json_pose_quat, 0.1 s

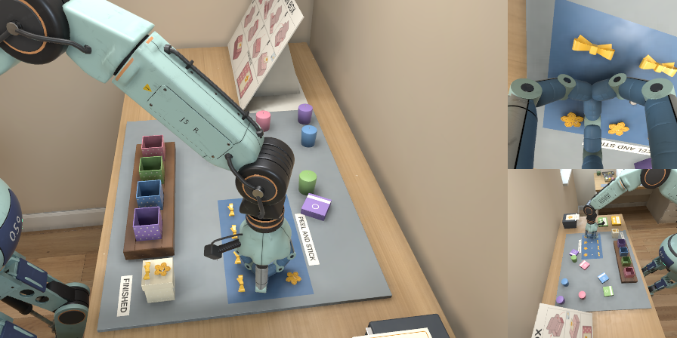R 551 -240 13, 1 0 -100, 30 95 0, 0, tips 0 -7 133, 7 3 133, -6 4 132. Base. Camera 438 -690 673, 15 74 -66, 98 -20 1
{"arm": {"position": [0.551, -0.240, 0.013], "rotation": [0.006, 0.153, 0.988, -0.001], "gripper": 0.000, "thumb": [0.000, -0.007, 0.133], "index": [0.007, 0.003, 0.133], "middle": [-0.006, 0.004, 0.132]}, "base": [0.000, 0.000, 0.000]}

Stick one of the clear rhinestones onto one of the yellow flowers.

{"arm": {"position": [0.551, -0.240, 0.017], "gripper": 0.006, "thumb": [0.000, -0.014, 0.132], "index": [0.011, 0.007, 0.132], "middle": [-0.012, 0.006, 0.132]}}
